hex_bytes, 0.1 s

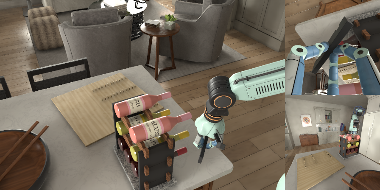R 203 701 640, -6 99 13, -93 -10 35, 5, tips 0 -16 146, 5 6 143, -5 6 142. Base. Camera 954, -1 60 80, 100 2 0

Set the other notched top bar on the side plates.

84787575F7F98058C2D9F800800800800800800800800800800800800
